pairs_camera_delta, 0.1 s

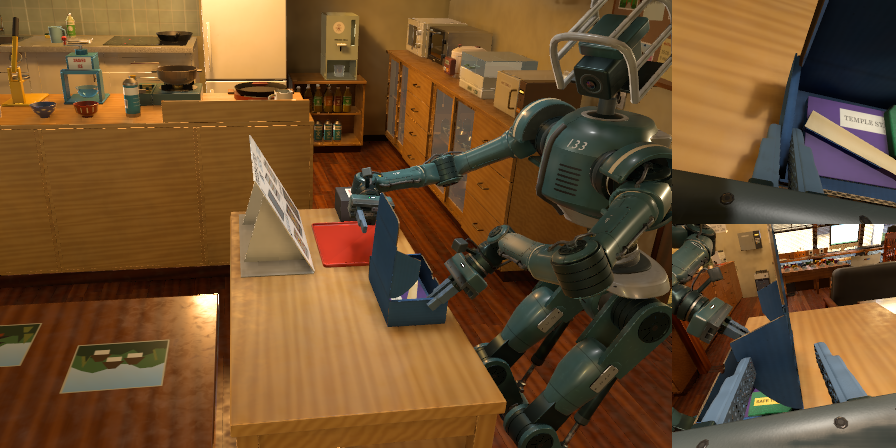R 104 10 1529, 14 55 -82, -98 -6 -20, 60. L 217 176 1389, -74 65 16, -16 -40 90, 9. Base. Camera 847, 3 -92 -40

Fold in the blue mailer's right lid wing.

R: position x=-2 y=+4 z=-22 rotation rx=-0.1 ry=-0.1 rz=-0.2 grip=+1 | L: position x=-1 y=+0 z=+0 rotation rx=-0.3 ry=-0.4 rz=-0.3 grip=-3 | base forward=+0 left=+0 turn_left=+0.0
